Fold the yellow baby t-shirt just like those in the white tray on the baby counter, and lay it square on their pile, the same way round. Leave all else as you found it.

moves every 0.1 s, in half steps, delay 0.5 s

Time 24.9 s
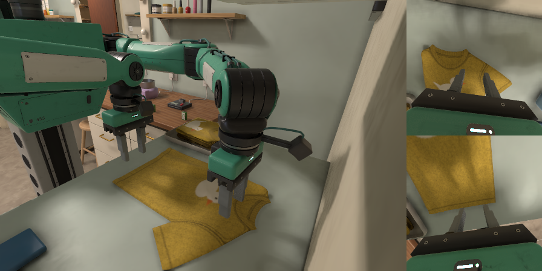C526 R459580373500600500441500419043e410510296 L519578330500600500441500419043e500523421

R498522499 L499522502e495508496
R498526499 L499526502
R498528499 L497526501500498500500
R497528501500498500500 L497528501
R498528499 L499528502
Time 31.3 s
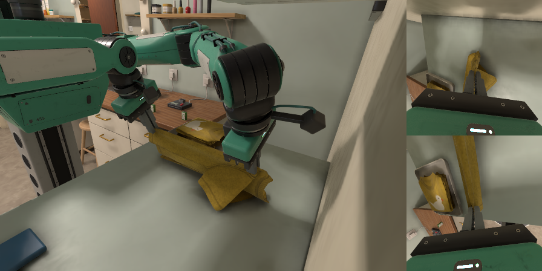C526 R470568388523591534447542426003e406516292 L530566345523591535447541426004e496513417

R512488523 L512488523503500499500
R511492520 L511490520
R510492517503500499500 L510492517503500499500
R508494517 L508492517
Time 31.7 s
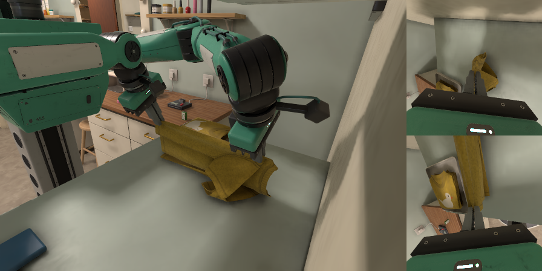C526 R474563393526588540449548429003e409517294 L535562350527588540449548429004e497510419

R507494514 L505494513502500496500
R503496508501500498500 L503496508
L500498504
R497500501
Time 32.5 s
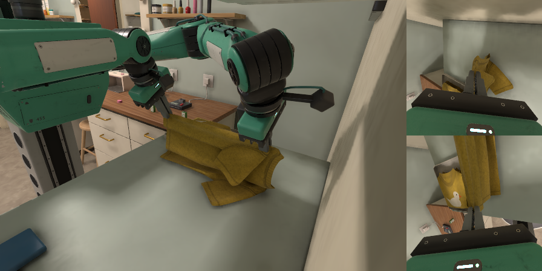C526 R479561399528587542449550430003e414516298 L539559356528586542450550430004e500508424

hold
hold
hold
hold
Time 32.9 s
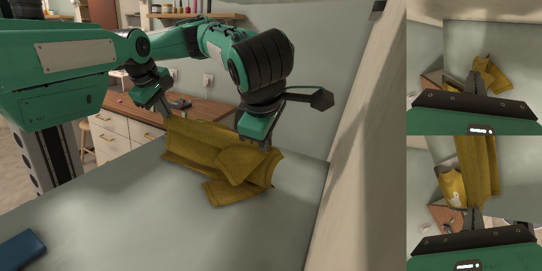C526 R479561399528586542449550430003e414516298 L539559356528586542450550430004e500508424

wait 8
R498494504 L498494504
R500490504 L502490505
R501486507501500498500 L503486508503500499500
R502486510 L503484508
R500486509503498499500 L501484507
R501488507 L501486507501500498500
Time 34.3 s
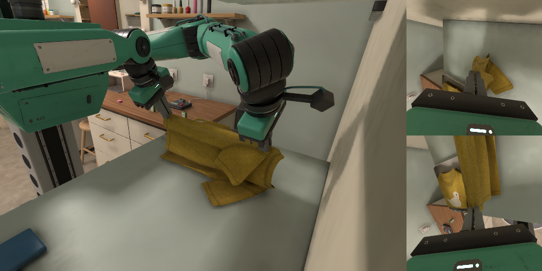C526 R479561399528586542449550430003e414516298 L539560356528586542450550430004e500508424

R500492504503500499500
R499496502
hold
hold
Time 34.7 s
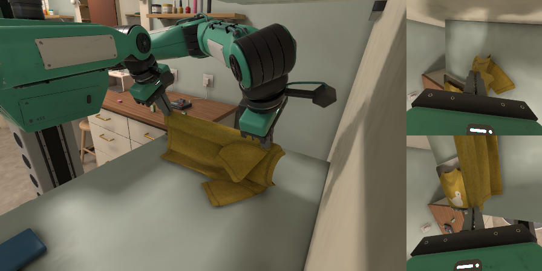C526 R479559400529586542450551430003e415515299 L540557357528586543450551430004e500507424

hold
hold
hold
hold
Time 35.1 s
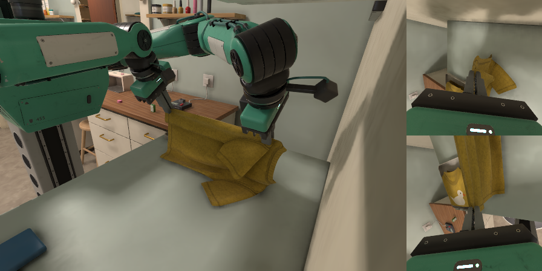C526 R480557401529586543450552431003e415515299 L540556358529586543450552430004e500506425

hold
R502498510 L503498508
R506500516 L506498516
R511500520497500501500 L512500523499500502500
R513502521 L514502524e506498516
R511502520495500502500 L511504520497500503500
R508506517494500504500 L507504514492500503500
R505508513490500507500 L506508511489500506500
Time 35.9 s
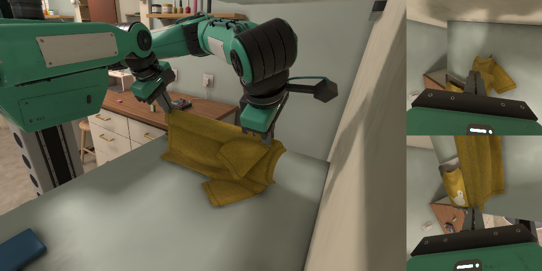C526 R480557401529585543450552431003e415515299 L540556358529586543450552430004e501506425

R503512508488500508500 L504512511488500508500
R500512504485500509500 L500512504487500510500
R497512501485500509500 L496510500485500509500
R495510498488500508500 L495510498488500508500
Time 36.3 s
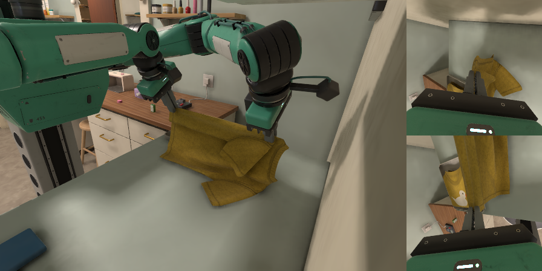C526 R483558405528587541449550430003e419514304 L543557362528587542449550430004e503505430

R494508495490500507500 L495510498488500508500
R495508496490500507500 L495508496490500507500
R495506496491500505500 L495504496492500503500
hold
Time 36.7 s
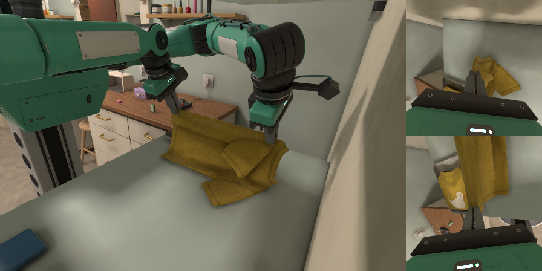C526 R484561407523591534447541426003e424512309 L544559364523591534447541426004e506507435

L496498500497500501500
hold
hold
hold
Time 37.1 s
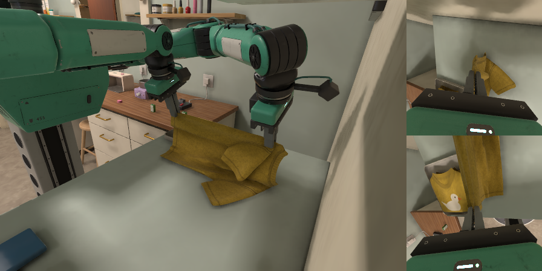C526 R483563406518595526445532423003e426509312 L544561363517595526445532423004e508509439

hold
L496498498
R496498498
hold
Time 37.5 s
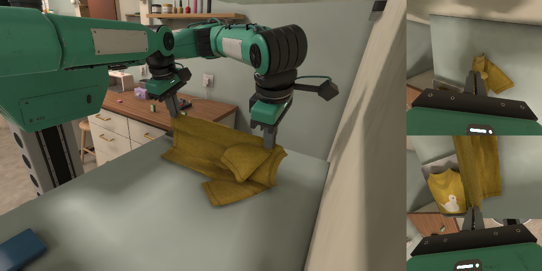C526 R483563406517595525445530422003e426509313 L544562363516596524445529422004e508509440

hold
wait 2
R495500498 L495500496
R492500492499500502500 L492500492
R488502488 L489502486
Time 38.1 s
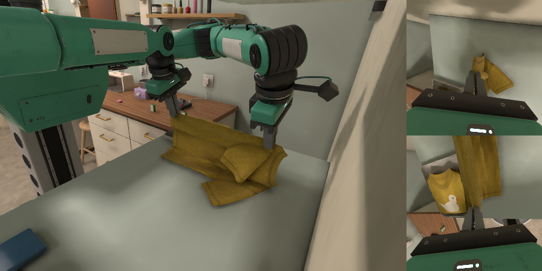C526 R483563406517595525445530422003e426509313 L543562363516596524445529422004e508509439

R487502485497500501500 L487502485497500501500
R486504483 L485504485
R486504483497500501500 L485504485497500501500
R483508484 L486506483
R484508482e490500489 L486506483497502501500
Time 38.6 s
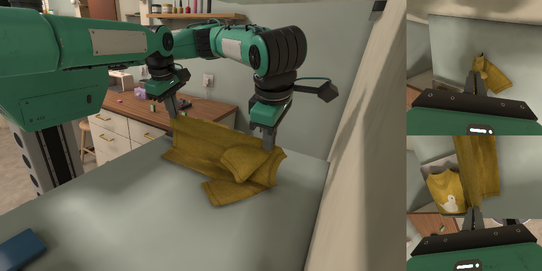C526 R483564405516596524444529422003e426509312 L543562362516596524445529422004e508510439

R488508484499500502500 L486508483e492502479
R489508486 L487508485497500501500
R489508491497500501500 L490504489
R491506491 L492504494
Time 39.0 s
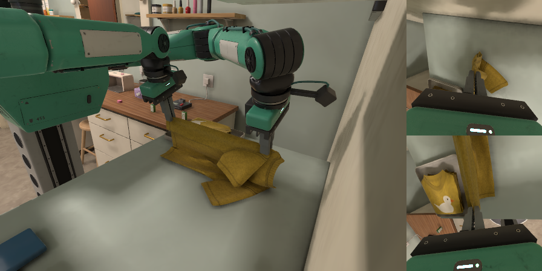C526 R480565402516596523444528422003e424509310 L541563359516596523445528422004e507511436

L495502498
hold
hold
hold
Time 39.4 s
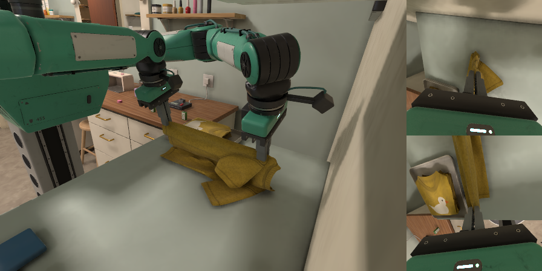C526 R478567398515596522444527422003e421509307 L538566355515596522444526422004e506511434

hold
hold
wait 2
R500496504 L500494504
R502492510503500499500 L503490508503500499500
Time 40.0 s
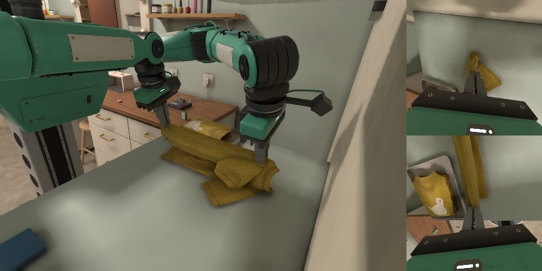C526 R477568397515596522444526421003e421509306 L537566354515596522444526421004e506512433

R507488514503500497500 L507486514505500498500
R508484517506500496500 L508486517506500496500
R510482517506500496500 L511484520506500496500
R511482520506500496500 L513482521506500496500
R512484523507500494500 L513482521506500496500
R514484524509500495500 L512482523507500494500
R513484521509498495500 L512484523508500492500
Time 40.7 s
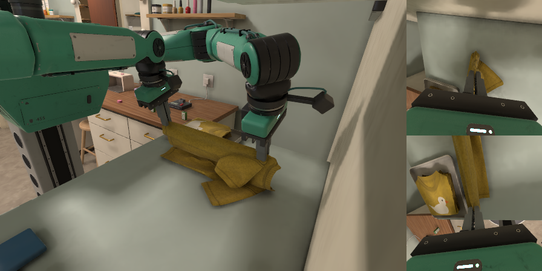C526 R478567398515596523444527422003e421509307 L538565355515596523444527422004e506511433

R509486519509498495500 L511486520509500495500
R506490516507500494500 L508488517508500497500
R506492511504500495500 L506490511506500496500
R503494508503500497500
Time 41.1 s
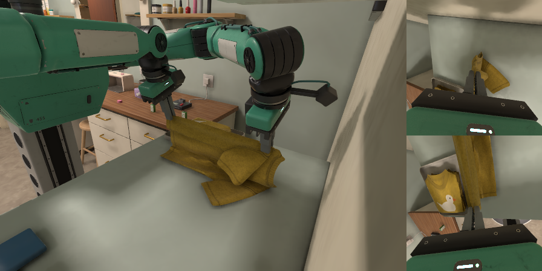C526 R481563403519594527445533423003e423509308 L541562359518594528445533423004e506509434

hold
L497498501
hold
hold
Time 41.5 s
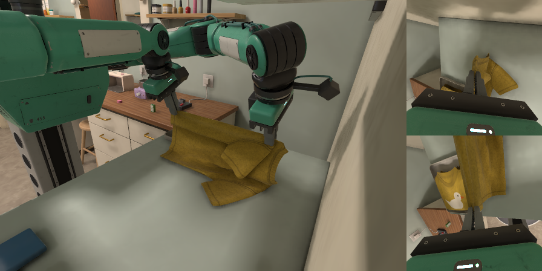C526 R483561406521592532447539425003e424511309 L544560363521592532446539425004e506507435

hold
hold
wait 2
R462518448494500504500 L462518448494500504500
R426546397487500510500 L427546398488500508500e464532418
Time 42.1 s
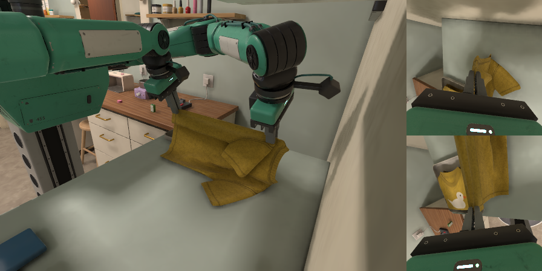C526 R484560407523591534447541426003e424511310 L545559364522591534447541426004e506507436

R411584375484500512500 L409586374483502510500e462556413
R421610388481500513500 L420608390480502511500e468570429
R443612422484500511500 L442610424483500510500e473570447
R462590448488500508500 L463588451488500508500
R474558469491500505500 L474558469491500505500
R483536479494500504500 L483536479494500504500
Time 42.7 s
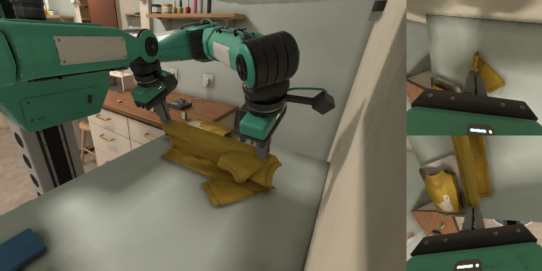C526 R475567394519594529445535424003e417512302 L536565351519594529445535424004e503510428

R490518489 L490516489496500500500
R495508496497500501500 L495508498
R497502501 L497502501
R499500502
